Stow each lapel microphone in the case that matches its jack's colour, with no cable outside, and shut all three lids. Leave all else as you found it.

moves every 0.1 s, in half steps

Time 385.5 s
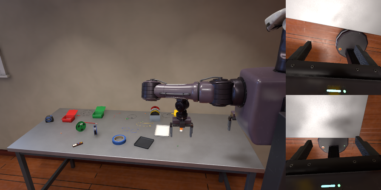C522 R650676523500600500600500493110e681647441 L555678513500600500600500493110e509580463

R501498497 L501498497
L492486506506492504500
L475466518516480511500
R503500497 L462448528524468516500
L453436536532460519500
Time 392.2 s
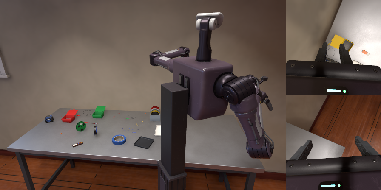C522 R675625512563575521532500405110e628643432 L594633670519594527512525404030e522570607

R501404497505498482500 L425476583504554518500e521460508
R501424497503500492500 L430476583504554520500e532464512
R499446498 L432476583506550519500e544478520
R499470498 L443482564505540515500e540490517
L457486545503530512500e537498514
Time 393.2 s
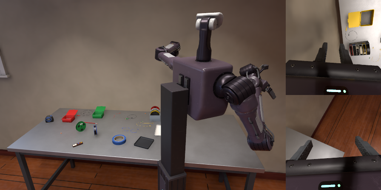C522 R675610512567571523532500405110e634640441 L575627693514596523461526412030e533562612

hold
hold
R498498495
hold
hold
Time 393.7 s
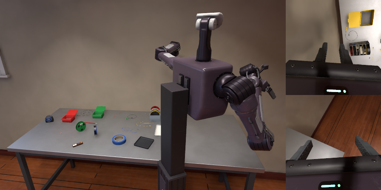C522 R675610512567571523532500405110e634640441 L575627694514596523461526412030e533562612

hold
hold
R499500498 L498500495
R499506498e506504499 L498506495e505510502
R498514496e506512499 L498512495e505518502
R498520496e503522503 L498520495e505528502
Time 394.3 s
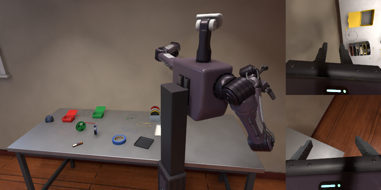C522 R675611512567571523532500405110e634641441 L575629694514596523461526412030e533563612

R498528496e502530504 L498528495e503536503
R498536496e502536504 L498536495e505542502
R498542496e500540500 L498542495e503544503
R498548496e499540494 L498548495e503544501
R498546496e499540494 L498544495e503544503
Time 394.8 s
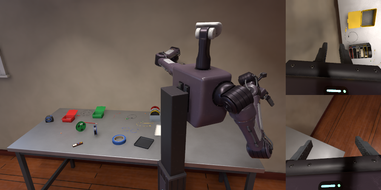C522 R675622512567571523532500405110e634651440 L575640694514596523461526412030e532573612

R498540496e502538499 L498538495e503544503
R498538496e503538503 L498536495e505542502
R498538496e502540504 L498538495e505544502
R498540496e502540504 L498538496e505544502
R498542496e501540502 L498540496e505546502
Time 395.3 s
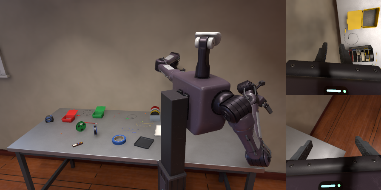C522 R675634512567571523532500405110e634662439 L575651693514596523461526412030e532584612

R498540496e502540504 L498538495e503546503
R498536496e502538505 L498536495e503544503
R498538496e503538503 L498538495e503544503
R498538496e503540503 L498538495e505544502
R499540498e502540504 L498540496e505546502
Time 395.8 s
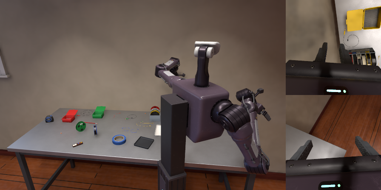C522 R675645512567571523532500405110e634673439 L575662693514596523461526412030e532595612

R499540498e502540504 L498538496e505544502
R498538496e502540504 L498536495e503544503
R498536496e502538505 L498534495e503544503
R498538496e503538501 L498538495e503544503
R498540496e503538501 L498540495e505544502
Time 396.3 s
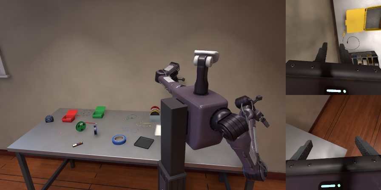C522 R675656512567571523532500405110e634684439 L575673693514596523461526412030e532606612

R498538496e502540505 L498536496e505544502
R499540498e502542504 L498540496e505546502
R499542498e501540502 L498542495e503546503
R498538496e502538504 L498538495e503544503
R498536496e502538504 L498534496e505544502
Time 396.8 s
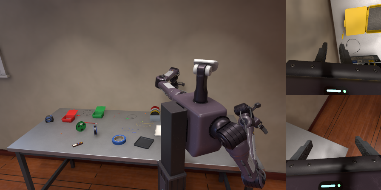C522 R675667512567571523532500405110e634696439 L575685693514596522461526412030e532618612

R498538496e503538501 L498536496e505544502
R499540498e503538501 L498540496e505544502
R499538498e502538504 L498538496e503542503
R498536496e502538505 L498534495e503542503
R498538496e502540504 L498536495e503544503
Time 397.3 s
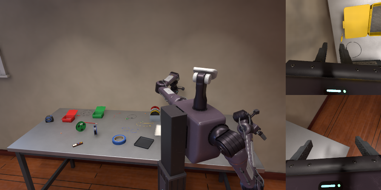C522 R675678512567571523532500405110e634706439 L575695693514596523461526412030e532629612

R498538496e502540504 L498536496e503544503
R499534498e503538507 L498532496e505544502
R499524498e506534515 L498526496e505542502
R498516496e505524511 L498518496e505530502
R498508496e502512504 L498508495e503516503
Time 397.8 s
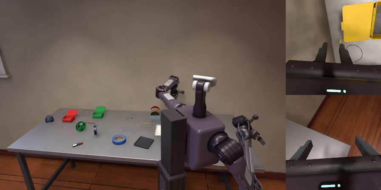C522 R675686512567571523532500405110e634716441 L575704693514596523461526412030e533639612

hold
hold
hold
hold
L489510500497500503486e517508508
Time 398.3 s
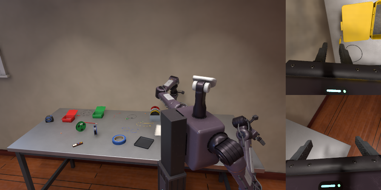C522 R675686512567571523532500405110e634716441 L575704693514596523461526412030e533639612

R499500498 L478520505493500505500e533512516
L474526505490498507500
L478526501492498506500
L487526495493498505500
L493520494495500504500
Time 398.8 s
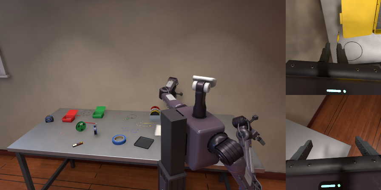C522 R675687512567571523532500405110e634717441 L570711695509598515460518410016e541642615

L495520493495500504500
L497520493495500502500
L495520493495498502500
L496520495495500504500
L497536493495500504500
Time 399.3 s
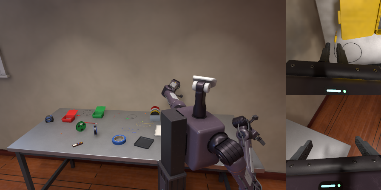C522 R675687512567571523532500405110e634717441 L569717695505599510460511409016e548639616

L497560493496500502500
L495564493498500501500
L498544495
L500520496
hold
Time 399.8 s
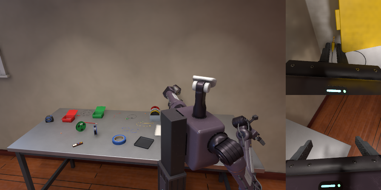C522 R675687512567571523532500405110e634717441 L569730695503600508460509409016e550642617

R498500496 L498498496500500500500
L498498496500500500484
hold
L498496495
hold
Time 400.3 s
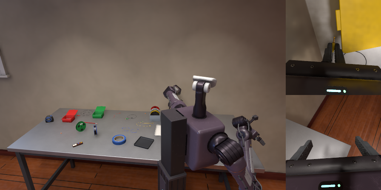C522 R675687512567571523532500405110e634717441 L569730695504600508460509409006e551642617

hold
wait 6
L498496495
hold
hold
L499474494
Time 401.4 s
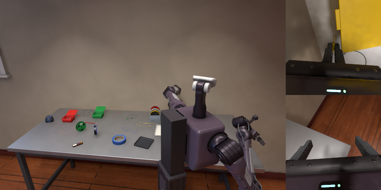C522 R675687512567571523532500405110e634717441 L569730695504600508460509409006e550642617

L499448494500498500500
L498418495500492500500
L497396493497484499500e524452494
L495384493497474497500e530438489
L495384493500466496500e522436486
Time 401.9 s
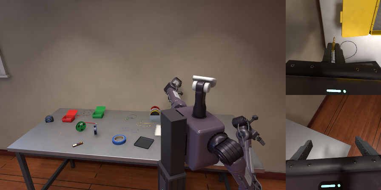C522 R675687512567571523532500405110e634717441 L569708695504600507471508405006e553632615

L493386494502462495500e513438479
L490384493505464491500e507436477
L490384493507464490500e503436472
L489384494506464489500e505436467
L489384494508464488500e504440465
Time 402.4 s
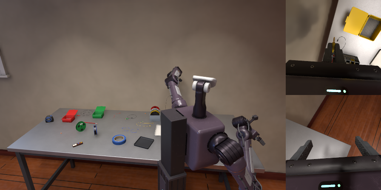C522 R675687512567571523532500405110e634716441 L567676694508599514507513401006e553613608

L489382494510464487500e500448465
L491384489511464484500e499456468
L496386480508466483500e495458465
L509400461506466484500e483454457
L525416443504466485500e466454447
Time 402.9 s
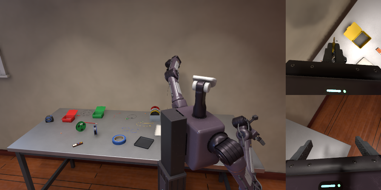C522 R675687512567571523532500405110e634716441 L566646690516595526542517411006e550599596

L539442426501466487500e453462442
L550466415497466488500e447474449
L553484411494466487500e448488462
L552490416494466487500e460490463
L545494428493472490500e474492470
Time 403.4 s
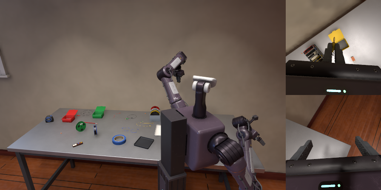C522 R675687512567571523532500405110e634716441 L579637669518594530570509429006e535592582

L535496441495478493500
L518498466496488495500
L503500488
hold
hold
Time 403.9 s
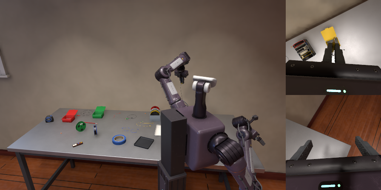C522 R675687512567571523532500405110e634716441 L584637661518594529577505436006e532592580

hold
hold
hold
L501498497
hold
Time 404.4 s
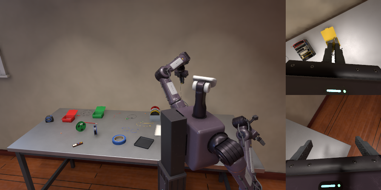C522 R675687512567571523532500405110e634716441 L584637661518594529577505436006e532592580

L499498498
hold
hold
hold
hold
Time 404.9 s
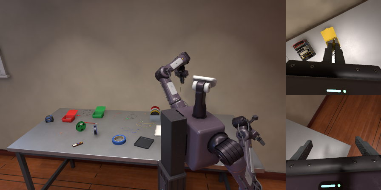C522 R675687512567571523532500405110e634716441 L584637661518594529577505436006e533592580

hold
hold
hold
hold
hold
